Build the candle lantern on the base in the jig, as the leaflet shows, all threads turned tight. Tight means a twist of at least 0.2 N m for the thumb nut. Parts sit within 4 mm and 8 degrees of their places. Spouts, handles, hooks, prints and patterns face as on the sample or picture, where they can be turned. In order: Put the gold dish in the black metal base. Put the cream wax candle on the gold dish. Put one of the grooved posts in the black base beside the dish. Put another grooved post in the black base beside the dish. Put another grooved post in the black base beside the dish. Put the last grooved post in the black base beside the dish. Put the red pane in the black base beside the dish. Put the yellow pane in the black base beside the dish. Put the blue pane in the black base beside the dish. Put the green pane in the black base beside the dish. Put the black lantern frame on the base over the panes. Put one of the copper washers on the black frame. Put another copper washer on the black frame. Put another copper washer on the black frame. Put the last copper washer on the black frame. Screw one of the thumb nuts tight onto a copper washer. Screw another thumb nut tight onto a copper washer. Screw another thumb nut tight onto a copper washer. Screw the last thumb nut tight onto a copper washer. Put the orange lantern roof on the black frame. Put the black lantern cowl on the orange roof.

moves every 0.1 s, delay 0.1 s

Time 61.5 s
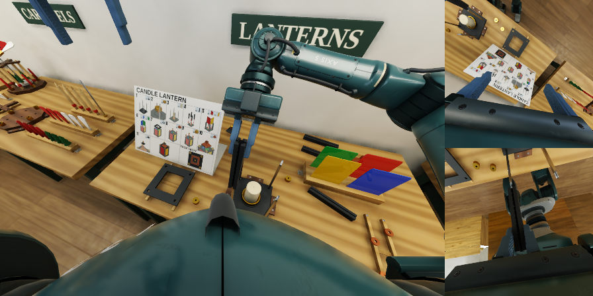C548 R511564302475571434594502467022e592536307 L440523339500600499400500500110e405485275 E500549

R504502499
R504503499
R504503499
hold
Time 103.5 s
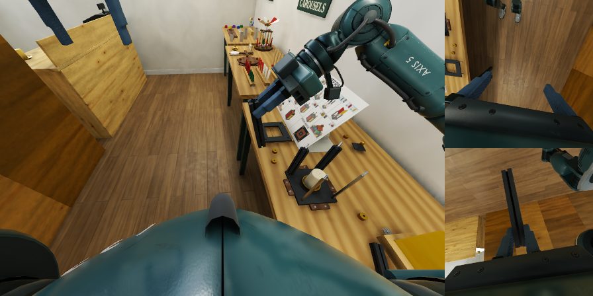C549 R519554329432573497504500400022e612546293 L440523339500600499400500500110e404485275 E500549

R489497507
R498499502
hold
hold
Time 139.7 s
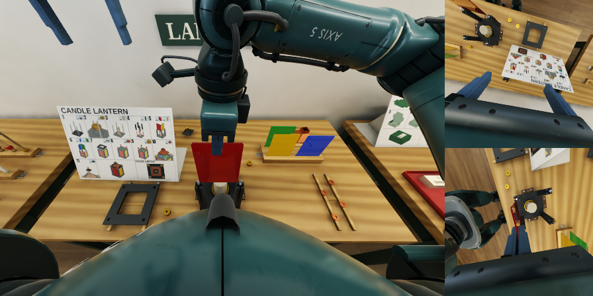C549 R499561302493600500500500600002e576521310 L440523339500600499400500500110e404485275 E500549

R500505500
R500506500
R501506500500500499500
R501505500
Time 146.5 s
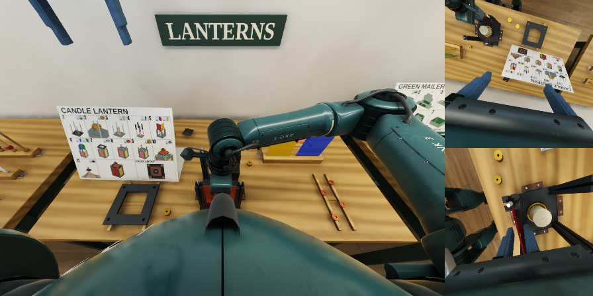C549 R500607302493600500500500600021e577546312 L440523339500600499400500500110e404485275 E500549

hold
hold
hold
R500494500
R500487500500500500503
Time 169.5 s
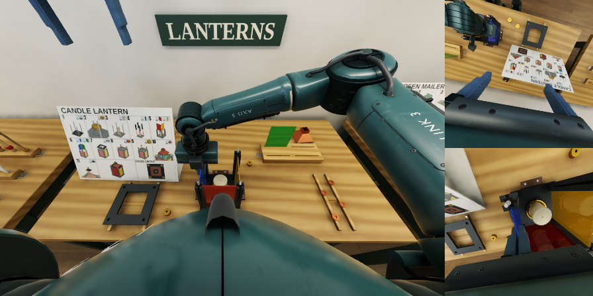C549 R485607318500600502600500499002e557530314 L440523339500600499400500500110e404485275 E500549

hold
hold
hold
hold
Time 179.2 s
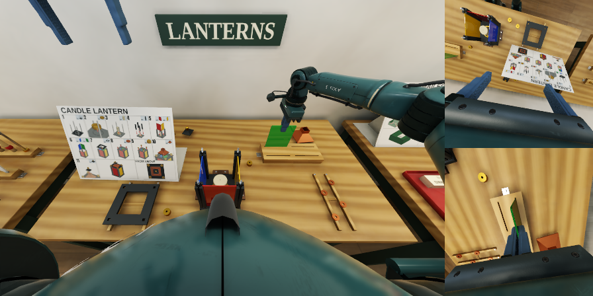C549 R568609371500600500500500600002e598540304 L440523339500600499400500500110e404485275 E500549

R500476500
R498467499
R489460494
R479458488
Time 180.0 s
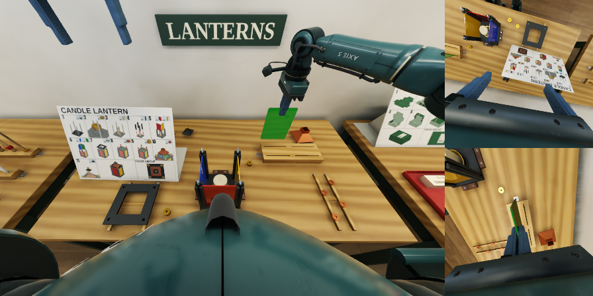C549 R556581364500600500500500600002e598527303 L440523339500600499400500500110e404485275 E500549

R460467476
R459468476
R458471476500501500500
R457473475
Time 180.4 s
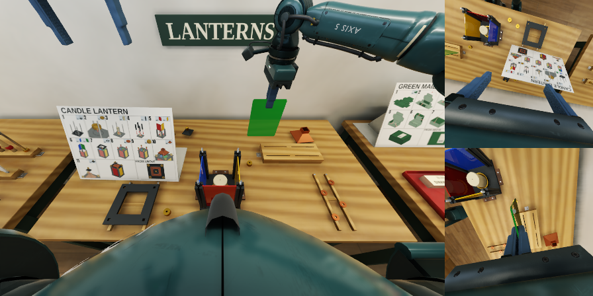C549 R537567354500600500500500600002e593519304 L440523339500600499400500500110e404485275 E500549

R455478473
R453484472
R453492472
R455499473e469491505
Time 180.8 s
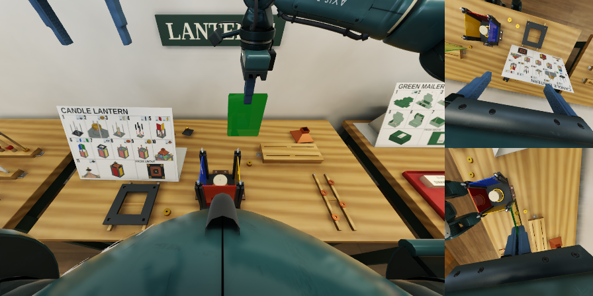C549 R517557342500600500501500600002e582512306 L440523339500600499400500500110e404485275 E500549

R465505479e476496504
R478509487e485500503
R490507494
hold
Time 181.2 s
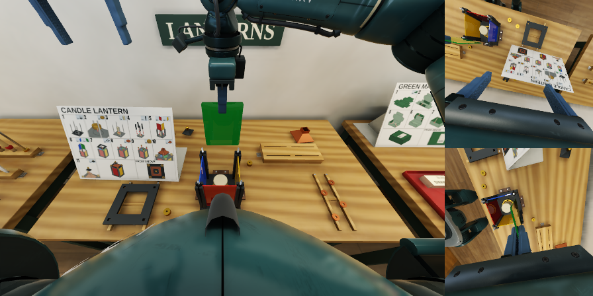C549 R502558333500600501501499600002e572510308 L440523339500600499400500500110e405485275 E500549

R500500500
hold
R500500500
R500502500
R500504499
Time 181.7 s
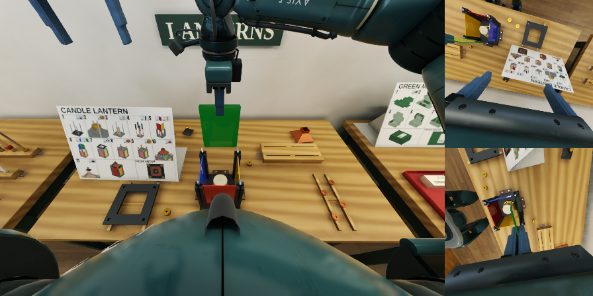C549 R501559333500600500501500600002e571510308 L440523339500600499400500500110e404485275 E500549

R500505499
R500505500
R500505501
R499504501
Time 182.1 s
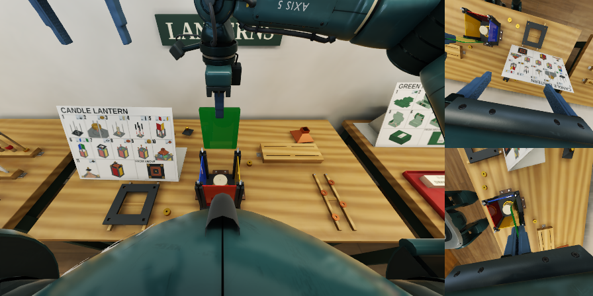C549 R501561332500600500501500600002e572511308 L440523339500600499400500500110e404485275 E500549

R499504500
R499505500
R500505500
R500504500
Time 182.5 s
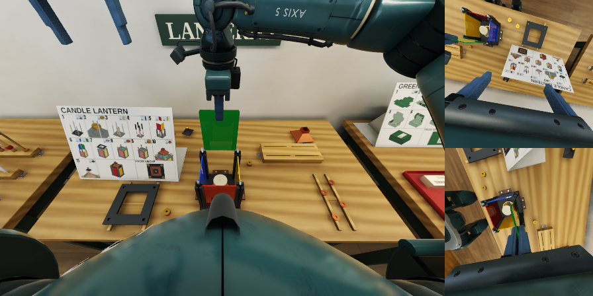C549 R501563333500600501501499600002e571512309 L440523339500600499400500500110e404485275 E500549

R500504500
R500505500
R500505500
R500504500
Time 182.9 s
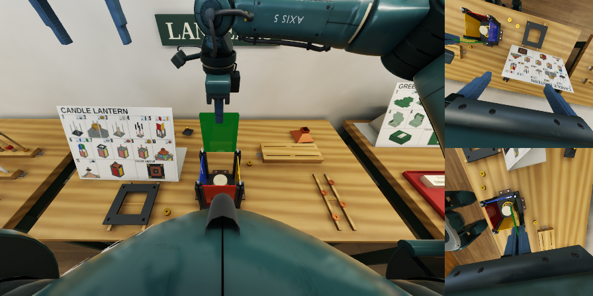C549 R501565333500600500501500600002e572513309 L440523339500600499400500500110e404485275 E500549

R500504500
R500504500
R500504500
R500504500
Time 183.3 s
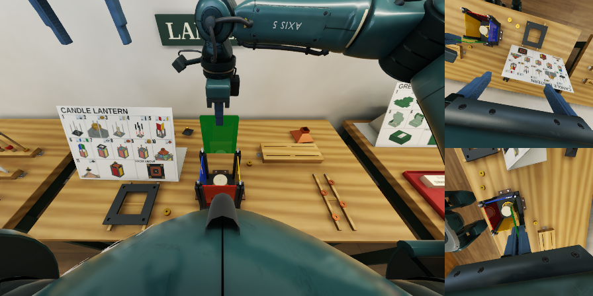C549 R501567333500600500501500600002e572514309 L440523339500600499400500500110e404485275 E500549

R500503500
hold
hold
hold
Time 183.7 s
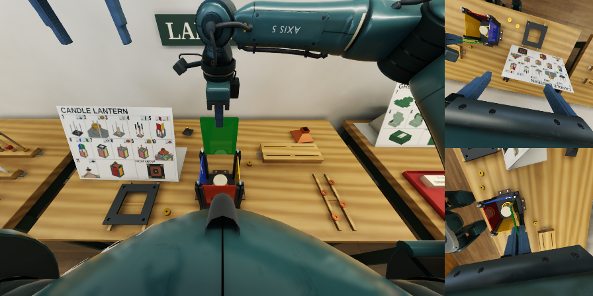C549 R501568333500600501501499600002e572515309 L440523339500600499400500500110e404485275 E500549

R500511500
R500523500
R500530500
R500532500
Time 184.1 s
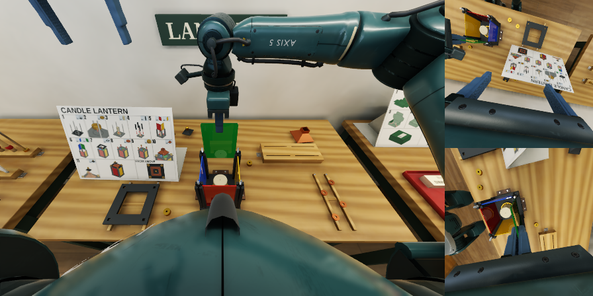C549 R501573333500600501501499600002e572517310 L440523339500600499400500500110e404485275 E500549

R500533500
R500532500
R500532500
R500533499
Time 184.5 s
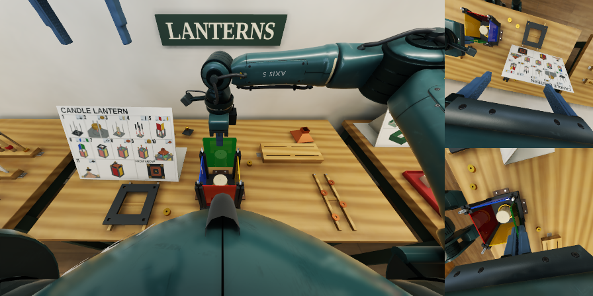C549 R501588333500600501501499600002e572524312 L440523339500600499400500500110e404485275 E500549

R500533499500499500500
R500531500
R499523499
R499515499e497506501
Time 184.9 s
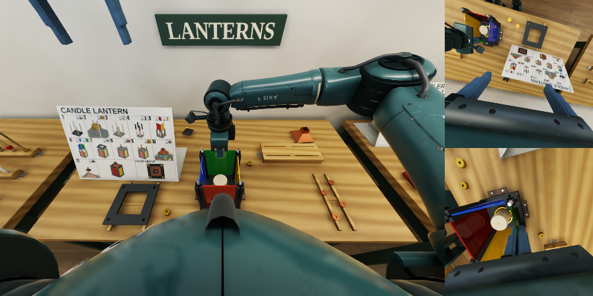C549 R501604333500600501500499600002e571532313 L440523339500600499400500500110e404485275 E500549

R500508499e499500500
hold
hold
hold
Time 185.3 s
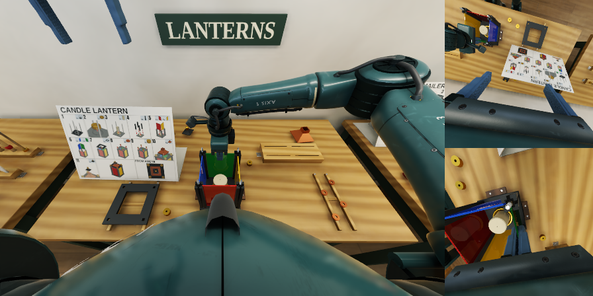C549 R501606332500600501500499600002e571533313 L440523339500600499400500500110e404485275 E500549

R500499499500500500524
hold
R500499500
hold
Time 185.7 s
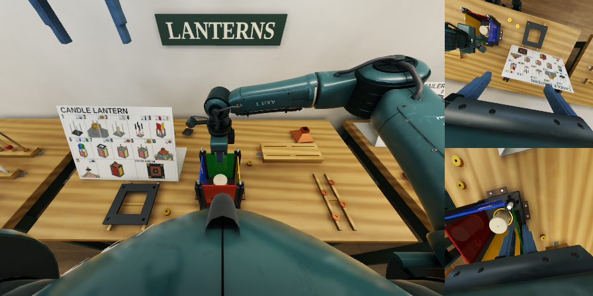C549 R501606332500600501500499600020e570533313 L440523339500600499400500500110e405485275 E500549

hold
hold
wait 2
R500494500 L499512496500500500460e489508501
R500486500 L499526492500500500460e481514500
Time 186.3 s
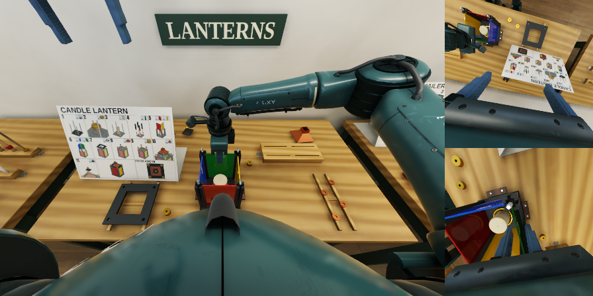C549 R501606332500600501500499600026e570532313 L440523339500600499400500500110e404485275 E500549

R502475500500498500500 L497540487500500500460e477516495
R507467499500494500500 L497550484500500500460e474522495
R522468497500489500500 L498554482500500500465e473528497
R539474496500483500500 L498555482e477526496
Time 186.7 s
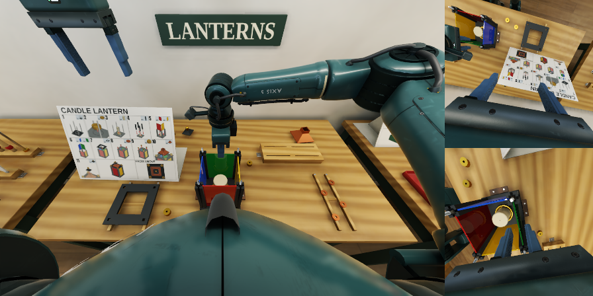C549 R502596332500600501496499600026e573527312 L439539334500600500400500500079e395493274 E500549

R551483495500477500500 L498555482e478529497
R558491494499472499500 L497555482e480530498
R559496494499470499500 L497555483e483529498
R560498493500468500500 L497555483e485531499
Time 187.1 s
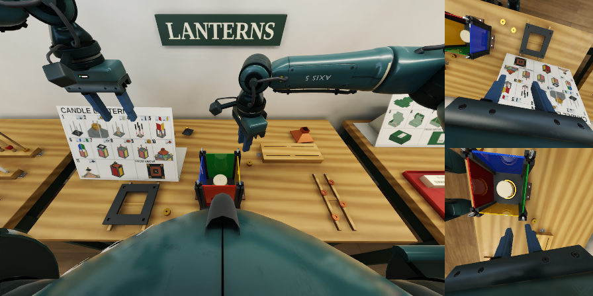C549 R523588330500600501464499593026e593524305 L438564326500600500400500500053e385506272 E500549

R561497493500468500500 L497554482
R560495493500470499500 L497554482e488530498
R558493494500473499500 L497555482e490529498
R555492495500476499500 L496555482e492530498
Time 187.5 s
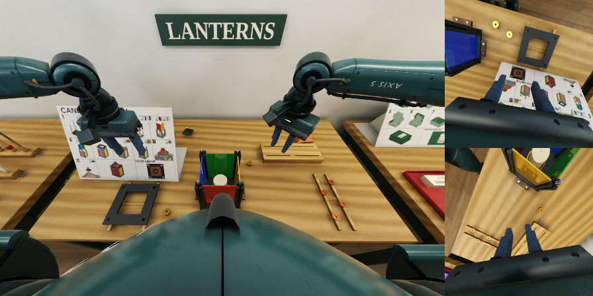C549 R549586327500600501425499567026e614527290 L436588318500600500400500500053e379519272 E500549

R545492495499483499500 L497554482e493529498
R532493497499490499500 L497554482500501500500e495529499
R516497499500495500500 L496554483
L496552484
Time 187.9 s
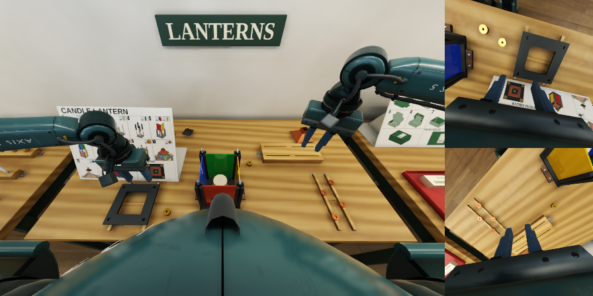C549 R569583324500600500410500544026e626529276 L435613310500600500400500501053e376532271 E500549

Re499500501 L498541486e499522500
L499528490
R500499500 L499515495
hold
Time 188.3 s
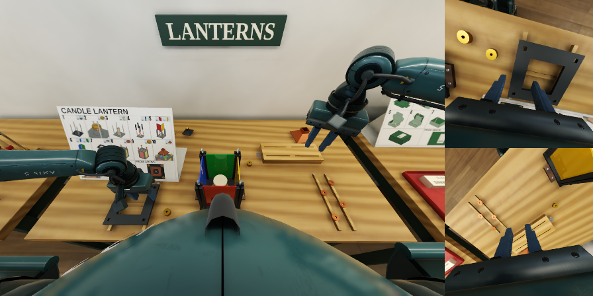C549 R570583324500600500410500543026e626528275 L434631304500600500400500501053e376541272 E500549

hold
hold
hold
L500509499
L501519498
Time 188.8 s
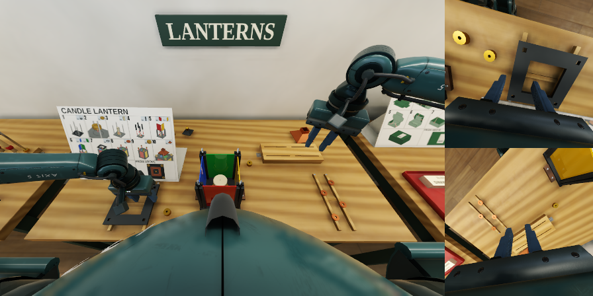C549 R570583324500600500410500543026e626528275 L434632304500600500400500501053e376541272 E500549

L501521499
L500516500
L500509500
hold
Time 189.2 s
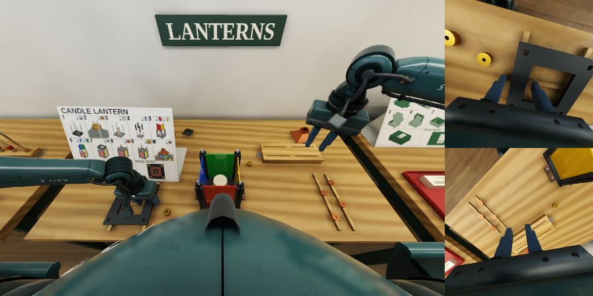C549 R570583324500600500410500543026e626528275 L434639303500600500400500501053e378545274 E500549

hold
hold
L500500500500500500460
L500500500500500500460
L500500500500500500460
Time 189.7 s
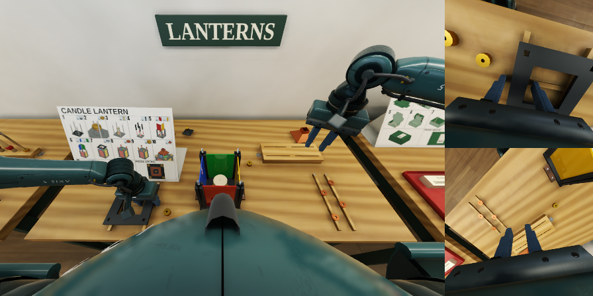C549 R570583324500600500410500543026e626528275 L435641303500600500400500501052e378545275 E500549

L500500500500500500460
L500500500500500500466
hold
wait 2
L500494500
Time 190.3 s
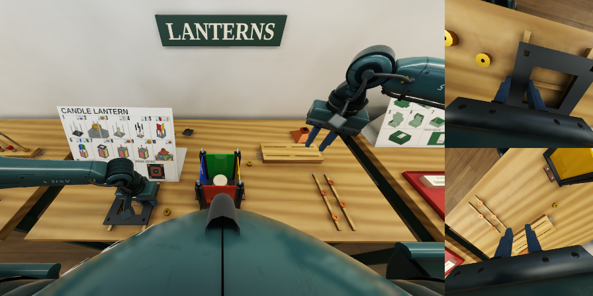C549 R570583324500600500410500543026e626528275 L435641303500600500400500501032e378545275 E500549

L500486500
R500500500 L503472501
L508459502
L515450504
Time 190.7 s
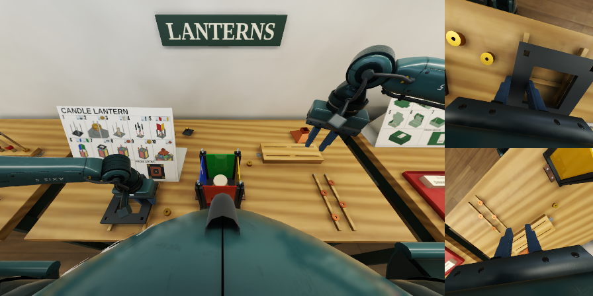C549 R570583324500600500410500543026e627528275 L435635303501600500400501501032e377543273 E500549

L521447505e506480509
L526446507e511477517
L529447507e514476520
L533451508
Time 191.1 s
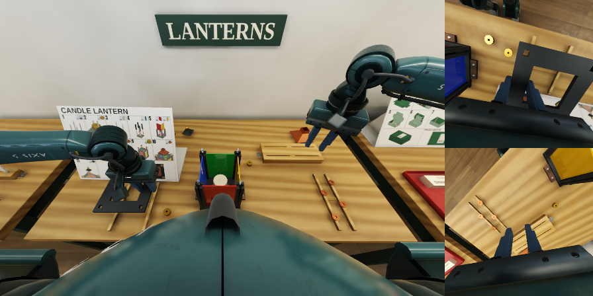C549 R570583324500600500410500543026e626528275 L444612306500600500400500501032e378534275 E500549

L537456509
L542463511
L546471513500499501500
L551481513e545483536
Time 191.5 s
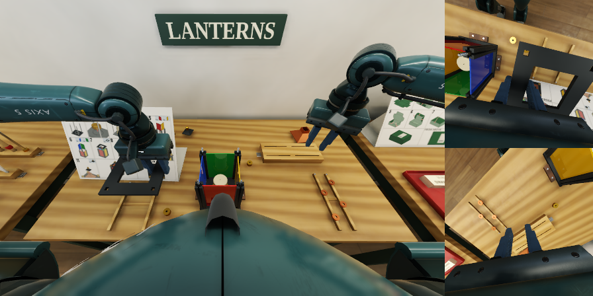C549 R570583324500600500410500543026e626528275 L460592310500600500400500501032e389524288 E500549

L555489514e552487535
L557495515e554491531
L558499515
L557501515
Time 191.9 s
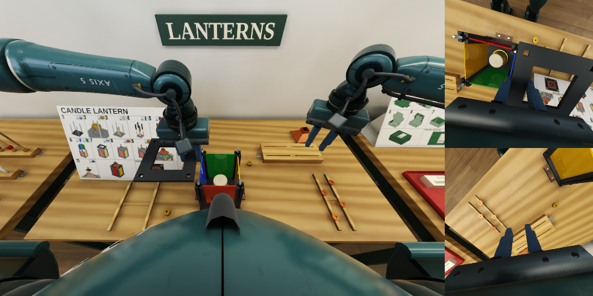C549 R570583324500600500410500543026e626528275 L484587316500600499400500500032e411519303 E500549

L554503513501500500500
L542507511
L528509508
L513506504
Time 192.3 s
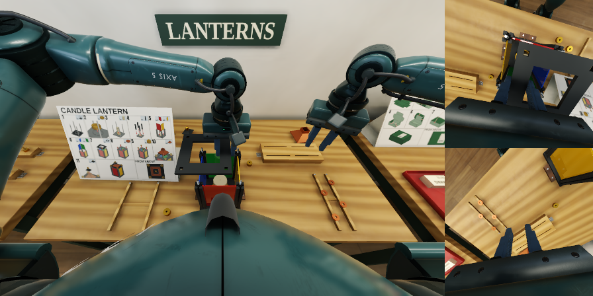C549 R570583324500600500410500543026e626528275 L506588321500600499400500500032e433520311 E500549

L503501502
hold
hold
L506503492500501502500
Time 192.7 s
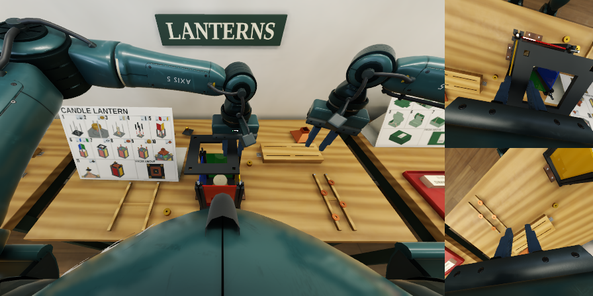C549 R570583324500600500410500543026e626528275 L510590322500600499400500500032e436522312 E500549

L513506485
L513506485
L509504489500500501500
L504502494
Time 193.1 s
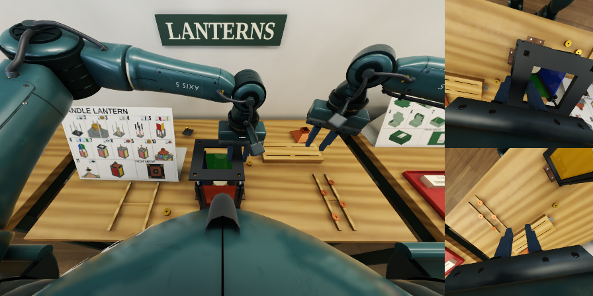C549 R570583324500600500410500543026e626528275 L514592317499600499400499501032e441522312 E500549

L501500499500500501500
hold
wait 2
L500500500
L500503500
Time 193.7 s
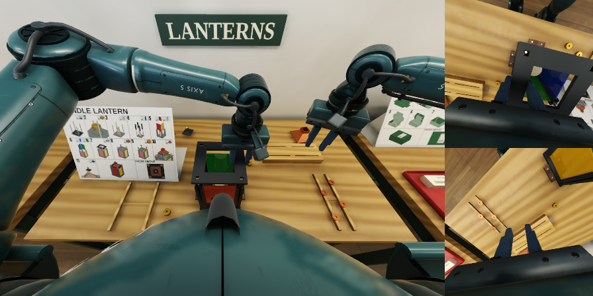C549 R570583324500600500410500543026e626528275 L515593316499600499400499501032e442523312 E500549

L500504499
L500504500500500501500
L500504500
L499504500e501499500
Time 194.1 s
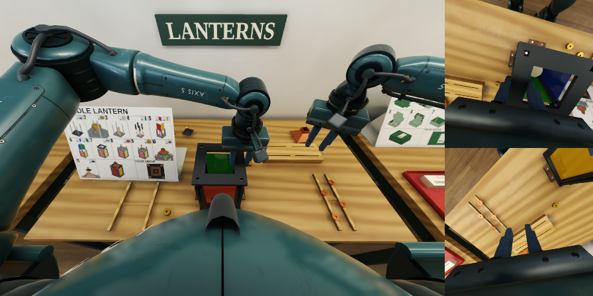C549 R570583324500600500410500543026e626528275 L516595316498600499400498501032e443524312 E500549

L499504500e501499500
L500504500e501500500
L500504500
L500504500
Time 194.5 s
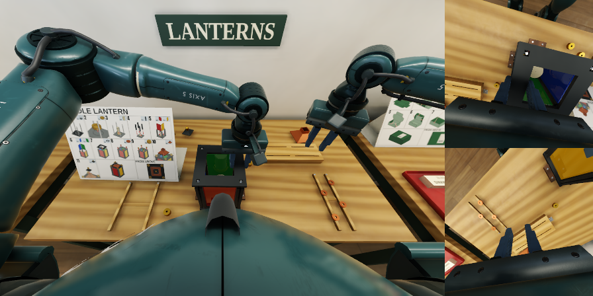C549 R570583324500600500410500543026e626528275 L515597316498600499400498501032e443524312 E500549

L500504500
L500504500
L499504500
L499504499
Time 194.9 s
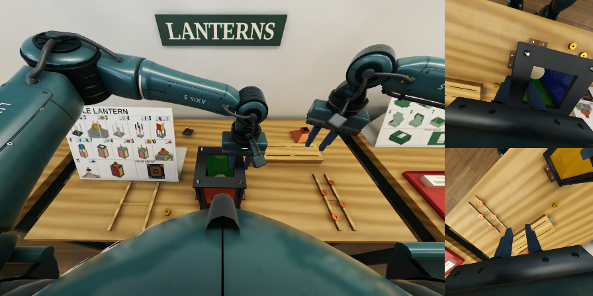C549 R570583324500600500410500543026e626528275 L516599316498600499400498501032e444525313 E500549

L500504499
L500503500
L500499500
hold
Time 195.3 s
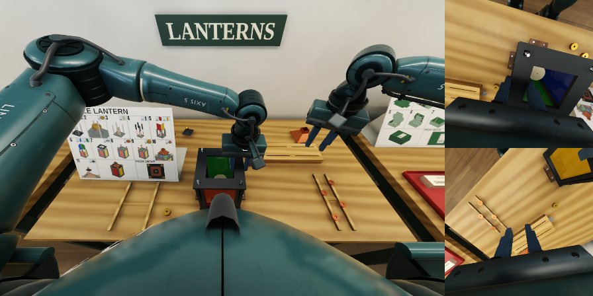C548 R570583324500600500410500543026e626528275 L516601316499600499400499501032e444526313 E500549

hold
hold
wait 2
L500499500500500501520
L500500500500500500500
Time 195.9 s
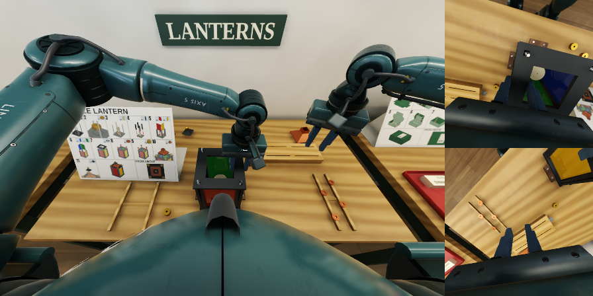C549 R570583324500600500410500543026e626528275 L516601316498600499400498501032e444526313 E500549

hold
hold
hold
hold
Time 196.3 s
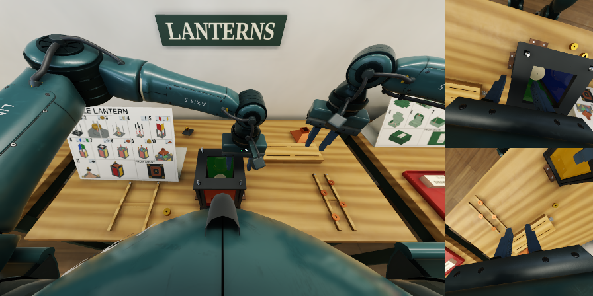C549 R570583324500600500410500543026e626528275 L516601316498600499400498501052e444526313 E500549

R509510500500500500514 L500494500
R519522500 L499487500
R530533500 L497481500
R537541501 L492477501
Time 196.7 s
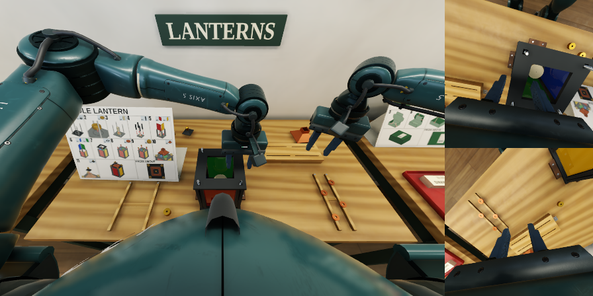C549 R576589324500600500410500543040e628531272 L515597316498600499400498501052e443525313 E500549

R540545501 L476480503
R541545500 L459487503
R540545500 L448493505
R540545501500501499500 L445497505499500500500
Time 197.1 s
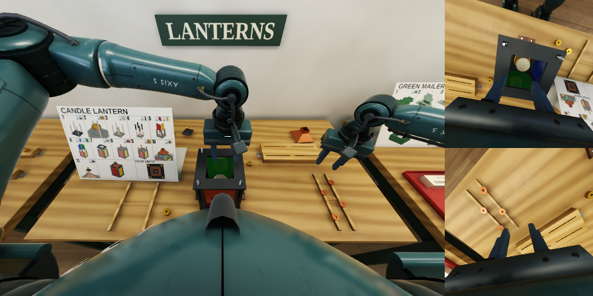C549 R592607324500600500410500543040e632537263 L505590317498600500400498501052e432520311 E500549

R540545501 L443498505e447499481
R539543501 L443497505499500500500e447499476
R531535500 L443495505e451501473
R521524500 L443494505e454503470
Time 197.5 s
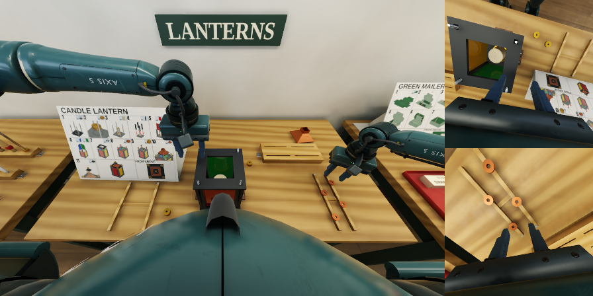C549 R611629324501600499410501544040e633542261 L477588320499600499400499501052e408520302 E500549

R511512500 L442494505e457505467
L442494506e461506465
L444494505e465507464
L447494505499500500500e471507466
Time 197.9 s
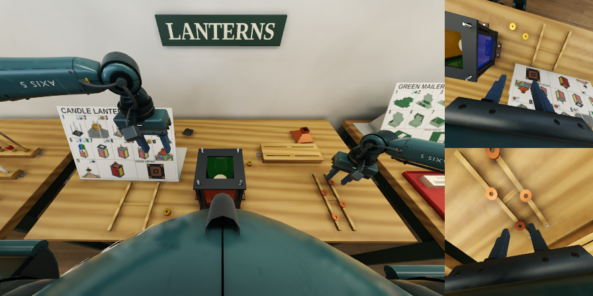C549 R616633324501600500410501543040e633543261 L451585322499600499400499501052e389522287 E500549

L457495504
L470497503
L485499502
L496499501
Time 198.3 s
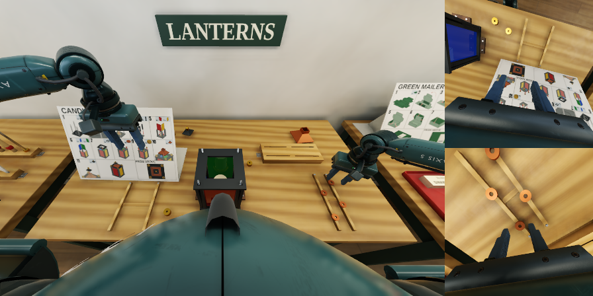C549 R616633324501600500410501544040e633543261 L436584324499600498400499501052e379526275 E500549

hold
hold
R499508501
R499516502
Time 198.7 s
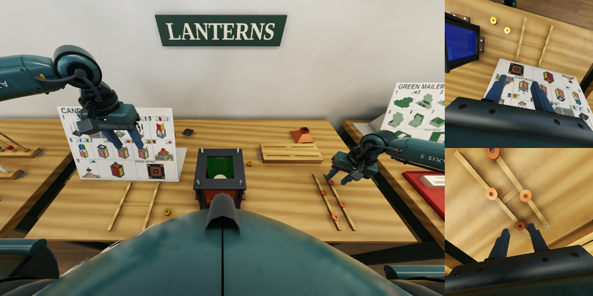C549 R616634324501600500410501544040e633543261 L434583324499600498400499501052e379526275 E500549

R500517501
R500512500
R500506499
hold
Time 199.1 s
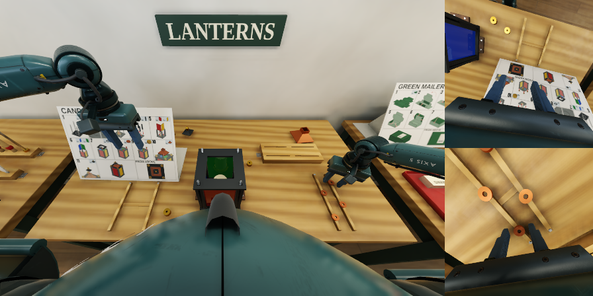C549 R615640324501600499410501543040e632545264 L434584324499600498400499501052e379526275 E500549

hold
R500500500500500501460
hold
hold
hold
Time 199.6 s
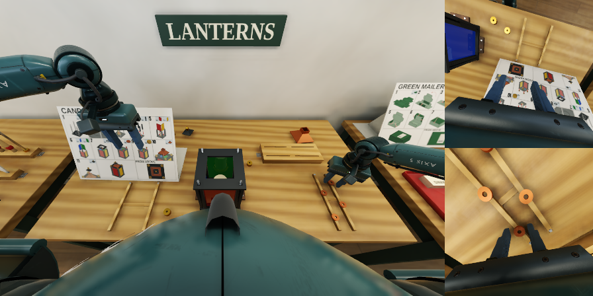C549 R615640324500600500410501543031e632545264 L434584324499600498400499501052e379526275 E500549

hold
hold
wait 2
R500494500
R499487500
